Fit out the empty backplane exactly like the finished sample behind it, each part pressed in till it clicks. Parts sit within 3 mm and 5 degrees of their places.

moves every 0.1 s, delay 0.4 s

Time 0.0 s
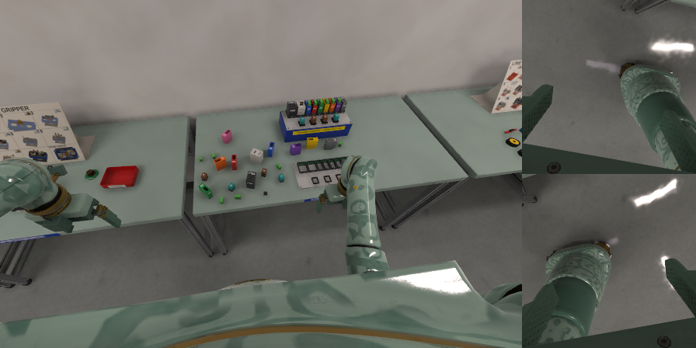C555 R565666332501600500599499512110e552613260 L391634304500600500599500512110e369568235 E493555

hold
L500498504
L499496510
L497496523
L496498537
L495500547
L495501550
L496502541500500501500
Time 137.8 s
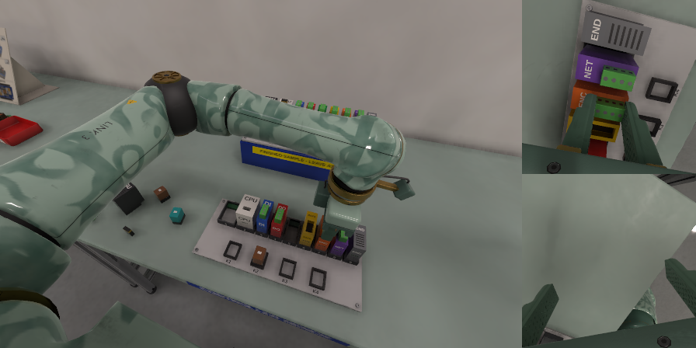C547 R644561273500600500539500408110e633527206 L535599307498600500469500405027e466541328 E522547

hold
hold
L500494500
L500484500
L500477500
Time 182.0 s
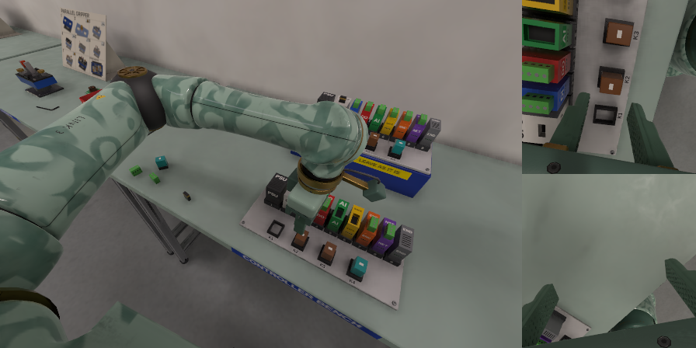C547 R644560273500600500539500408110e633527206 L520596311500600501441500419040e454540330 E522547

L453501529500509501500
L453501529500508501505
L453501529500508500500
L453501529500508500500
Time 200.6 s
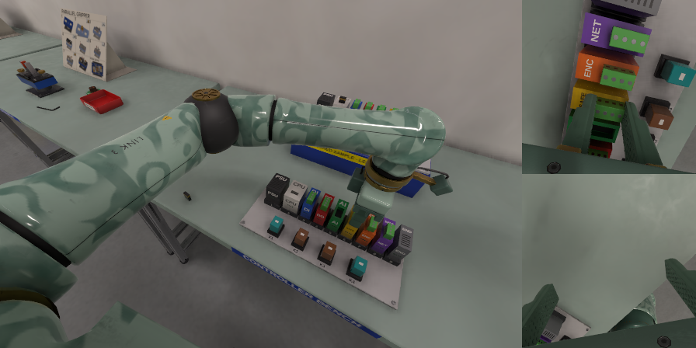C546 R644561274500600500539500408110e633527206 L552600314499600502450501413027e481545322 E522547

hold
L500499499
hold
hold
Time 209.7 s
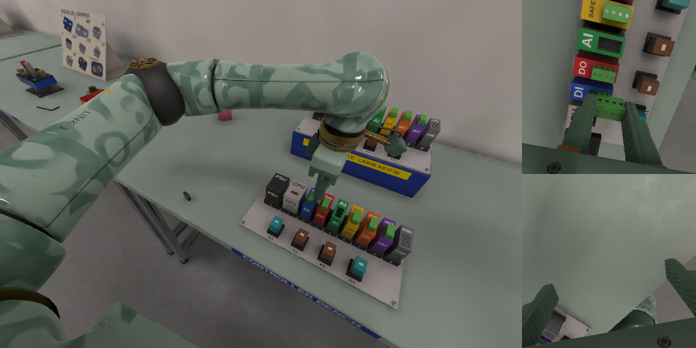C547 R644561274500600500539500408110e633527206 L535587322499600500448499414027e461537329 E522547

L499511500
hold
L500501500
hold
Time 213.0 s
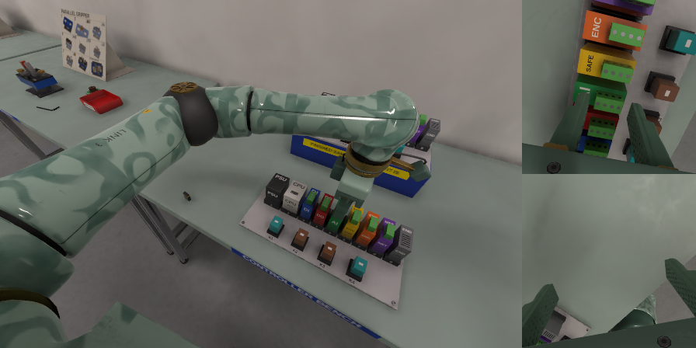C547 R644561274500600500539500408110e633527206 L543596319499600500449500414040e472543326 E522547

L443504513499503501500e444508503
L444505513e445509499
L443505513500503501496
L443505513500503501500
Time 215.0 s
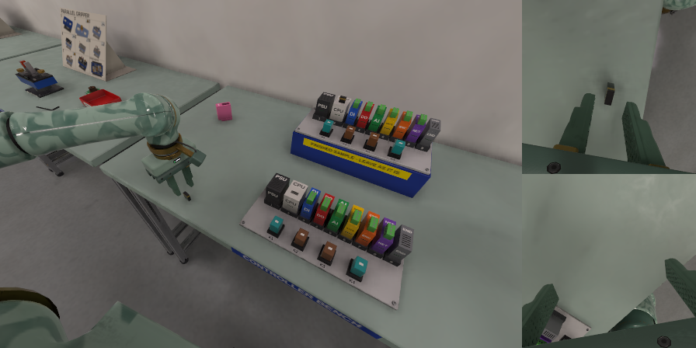C547 R644561273500600500539500408110e633527206 L449609342500600500436500423030e387549306 E522547

hold
L501500500
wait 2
L500499499
hold
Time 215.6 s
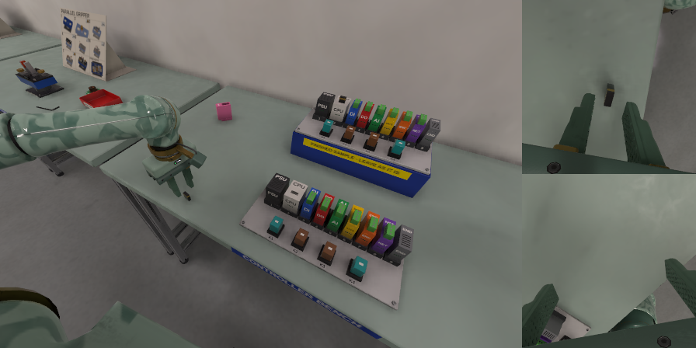C547 R644561273500600500539500408110e633527206 L449609342500600500436500423030e387549306 E522547

L500500499
L499506499500501500500
L499512499500502500500
L499516499
L500515499
L500509500
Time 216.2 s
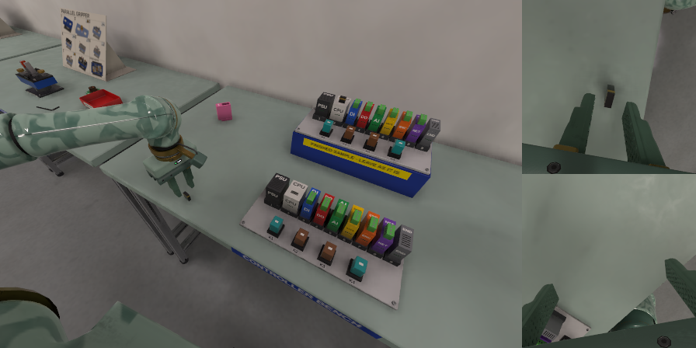C547 R644561273500600500539500408110e633527206 L450610342500600500436500423030e387549306 E522547

L500503500
hold
L499500499500500500470
hold
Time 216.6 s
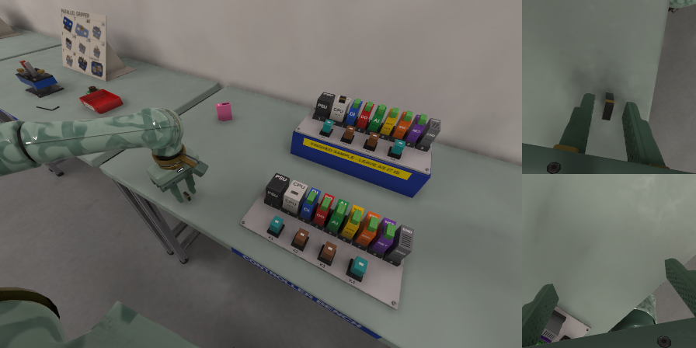C547 R644561273500600500539500408110e633527206 L449616341500600500435499424030e387551306 E522547

L500500500
hold
L500499500
L500494500
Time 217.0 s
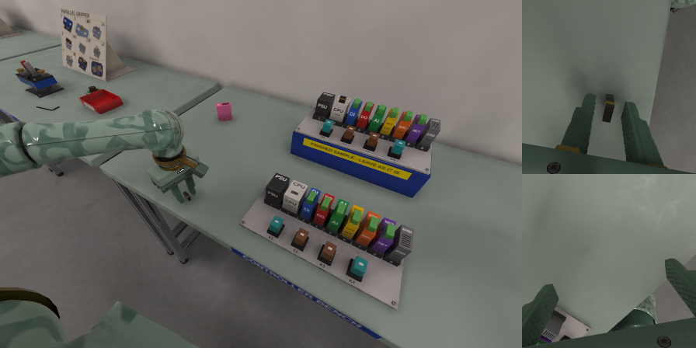C547 R644561273500600500539500408110e633527206 L449616341500600500435500424012e387551306 E522547

L500487499
L503475499
L508464499500499500500
L519460498
L531464496500498500500
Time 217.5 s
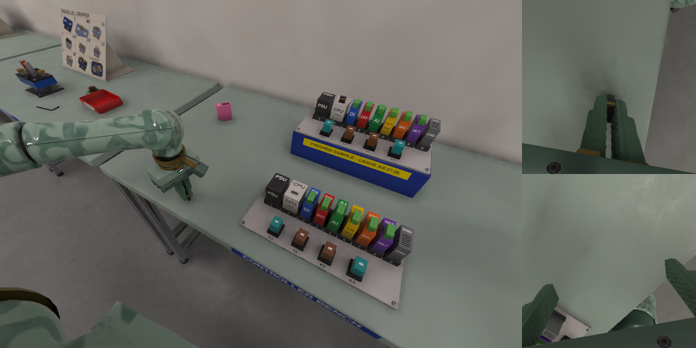C547 R644561273500600500539500408110e633527206 L449616341500600500435500424007e387551306 E522547

L542472494500497500500
L548480494499496500500
L551487493499496500500
L552491493500497499500
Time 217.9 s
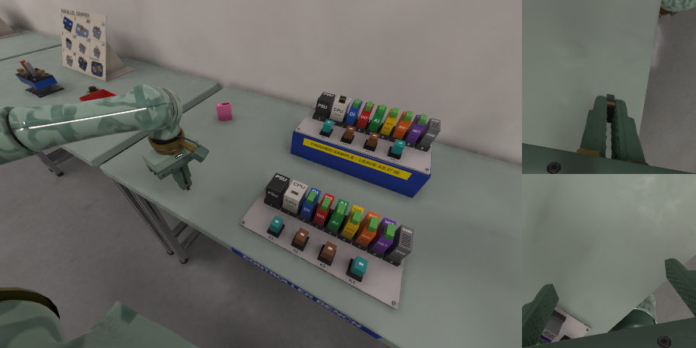C547 R644561274500600500539500408110e633527206 L453602341500600500436500424007e389547308 E522547

L552494493500497499500
L552496493500496499500
L552496493500496500500
L552497493501497499500
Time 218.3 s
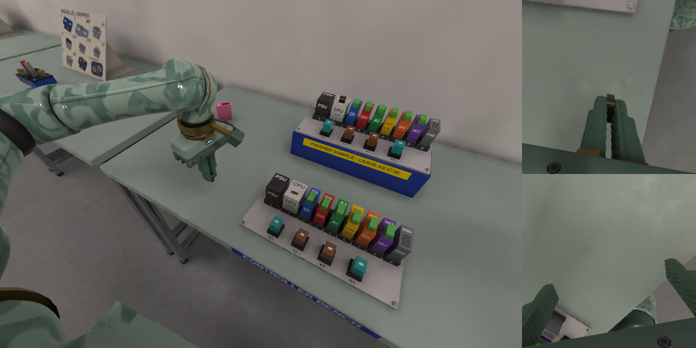C547 R644561273500600500539500408110e633527206 L472593339499600500440499420007e403545320 E522547

L552498493501497499500
L551500493500496499500
L545504493500496499500
L537510494
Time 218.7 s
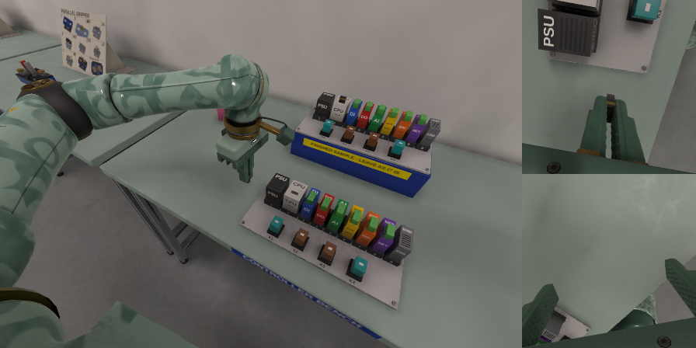C547 R644561273500600500539500408110e633527206 L494591336499600499444499417007e423543328 E522547

L521512497
L507511499
hold
L498502500
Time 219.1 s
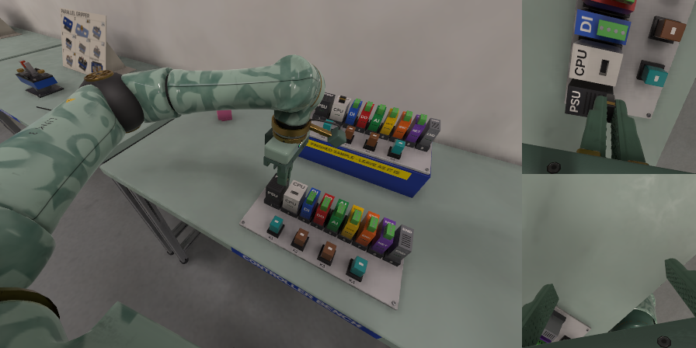C547 R644561273500600500539500408110e633527206 L515591333499600499448499414007e443542331 E522547

L499500500
hold
L500500500500499500500
L500502500
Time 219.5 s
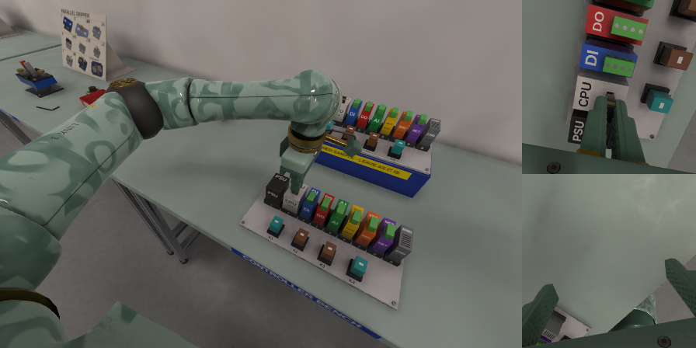C547 R644561273500600500539500408110e633527206 L521595332500600500449500414007e449545331 E522547

L500505500501499501500
L500507499
L500507499
L500508500
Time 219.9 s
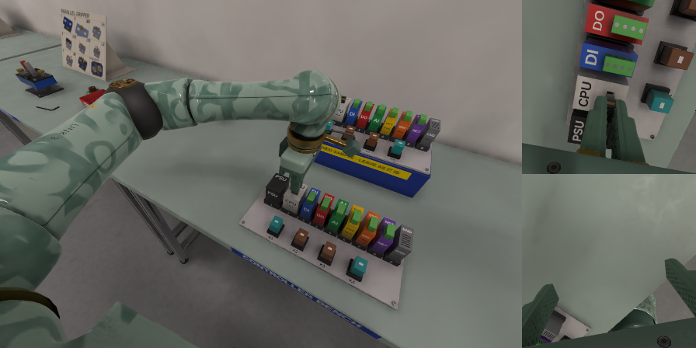C547 R644561273500600500539500408110e633527206 L521596332500600500449500414007e449545331 E522547

L500508500
L500509500
L500509500
hold
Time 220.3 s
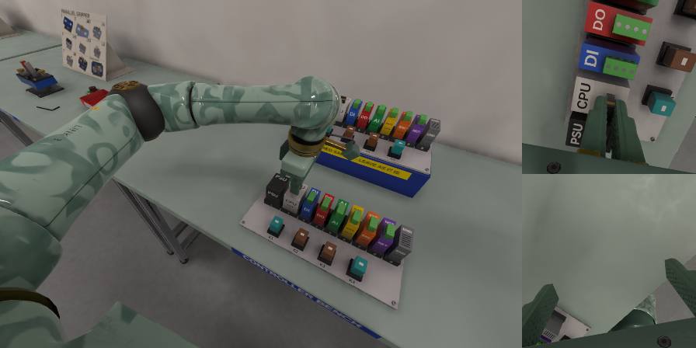C546 R644561274500600500539500408110e633527206 L521598332499600501450500413007e449546331 E522547

hold
hold
L500503500
L500499500
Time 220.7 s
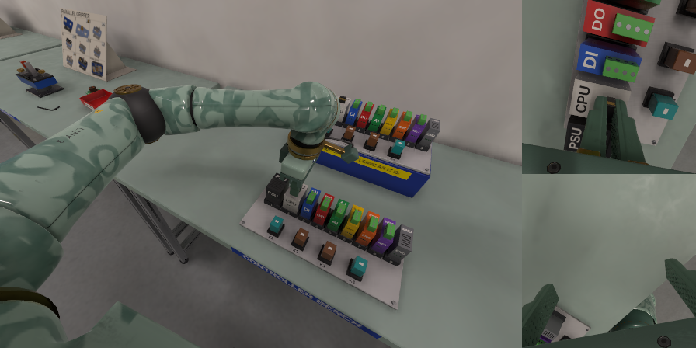C546 R644561274500600500539500408110e633527206 L521599333499600501450500414007e449547331 E522547

hold
hold
hold
L500499500500500499513
hold
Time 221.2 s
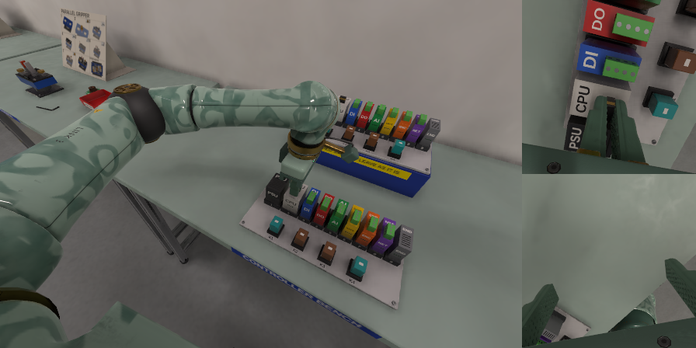C547 R644561273500600500539500408110e633527206 L521599332499600500450500414007e449547331 E522547

hold
hold
L500496499
L500491499
L497482500500500500509
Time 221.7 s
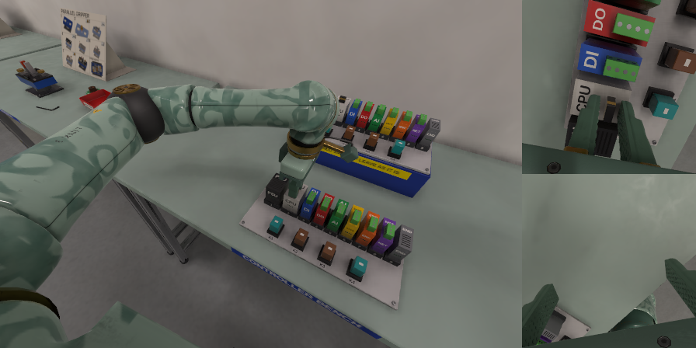C547 R644561273500600500539500408110e633527206 L521599332500600501450500414020e449547331 E522547

L493471501
L482465503500500500540
L468465505500500500540e471480500
L458467506500500500540
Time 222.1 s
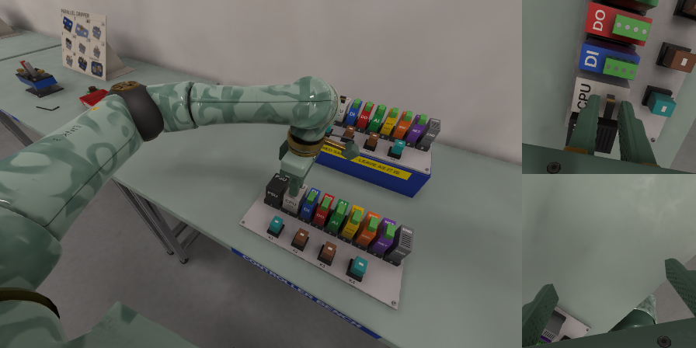C547 R644561273500600500539500408110e633527206 L521597332500600500450500414020e449546331 E522547

L455469507499500500540
L456471507499500501512
L457473506
L464478505
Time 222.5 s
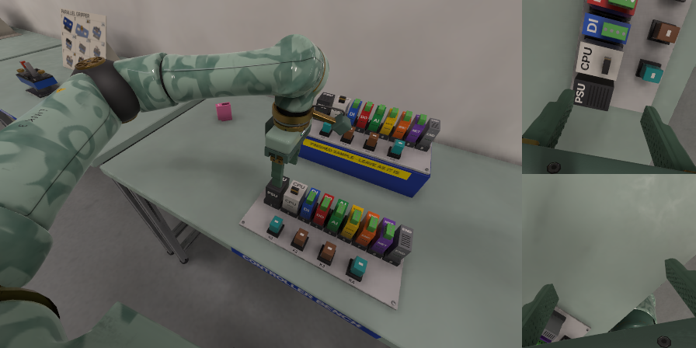C547 R644561274499600500539500408110e633527206 L511583334500600501450501413084e441538331 E522547

L474485504
L485492502
hold
L499500500
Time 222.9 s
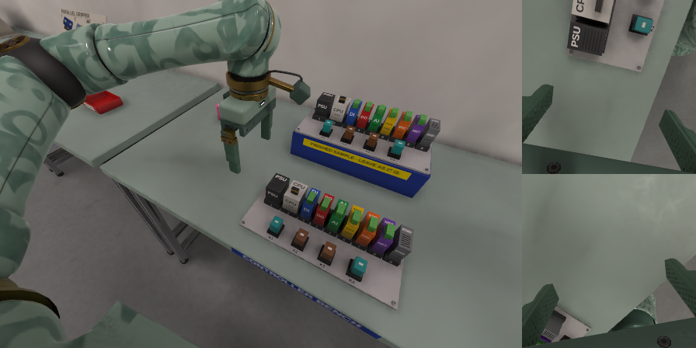C547 R644561274499600500539500408110e633527206 L493571337500600501450501413110e424530328 E522547

L499500500500500500500
hold
hold
hold
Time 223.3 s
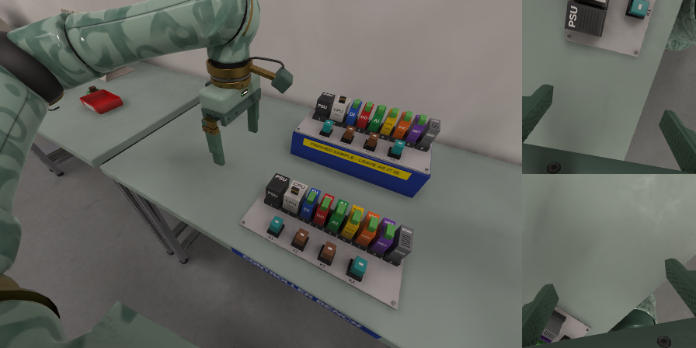C547 R644561274500600500539500408110e633527206 L488568337500600500450500414110e418528326 E522547

hold
hold
hold
hold
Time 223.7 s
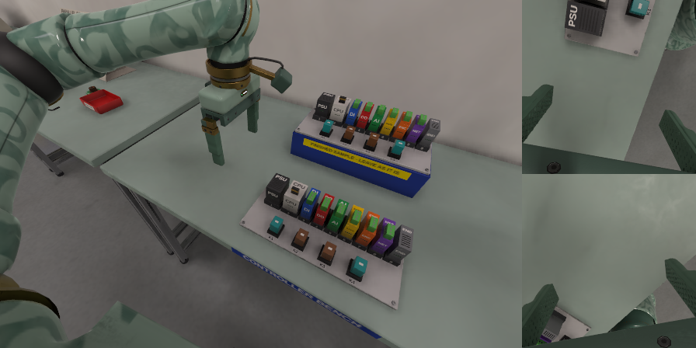C547 R644561274500600500539500408110e633527206 L488568337500600500450500414110e418528326 E522547

hold
hold
hold
hold
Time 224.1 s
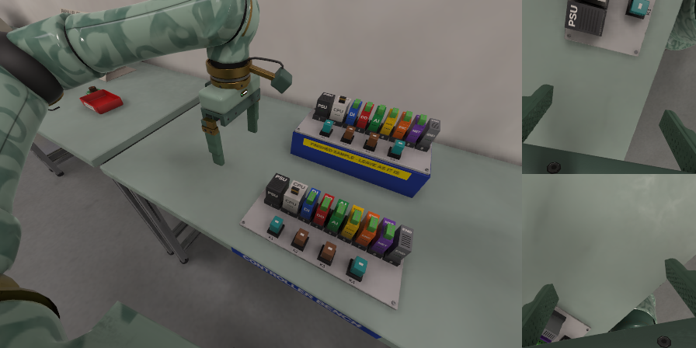C547 R644561274500600500539500408110e633527206 L488568337500600500450500414110e418528326 E522547

hold
